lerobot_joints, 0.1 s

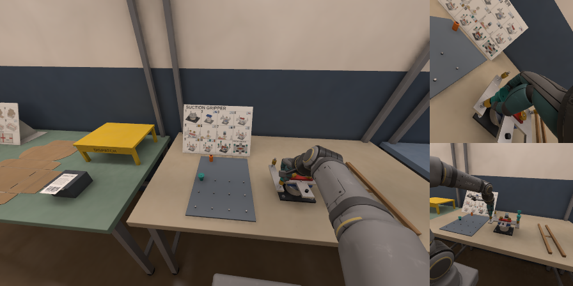R joints 17 -17 2 118 15 41 -24, 433 -56 142, 5 -2 -100, 100 2 5, 6, tips 13 27 104, 13 52 104, 5 37 53. Torso joints 400. Base. Camera 27 168 563, 82 9 -57, 11 -99 0
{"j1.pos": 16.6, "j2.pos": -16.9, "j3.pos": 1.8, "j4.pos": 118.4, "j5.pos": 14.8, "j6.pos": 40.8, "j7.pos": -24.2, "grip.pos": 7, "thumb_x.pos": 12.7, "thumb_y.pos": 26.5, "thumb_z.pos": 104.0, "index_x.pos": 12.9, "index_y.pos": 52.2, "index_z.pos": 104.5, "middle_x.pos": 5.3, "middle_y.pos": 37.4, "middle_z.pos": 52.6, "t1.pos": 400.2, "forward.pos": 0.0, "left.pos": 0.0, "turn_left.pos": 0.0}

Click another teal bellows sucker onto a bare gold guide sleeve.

{"j1.pos": 16.6, "j2.pos": -16.8, "j3.pos": 1.7, "j4.pos": 118.2, "j5.pos": 14.8, "j6.pos": 40.8, "j7.pos": -24.2, "grip.pos": 0, "thumb_x.pos": 13.1, "thumb_y.pos": 35.1, "thumb_z.pos": 101.7, "index_x.pos": 14.0, "index_y.pos": 43.1, "index_z.pos": 101.6, "middle_x.pos": 5.2, "middle_y.pos": 37.5, "middle_z.pos": 52.5, "t1.pos": 400.2, "forward.pos": 0.0, "left.pos": -0.1, "turn_left.pos": 0.0}
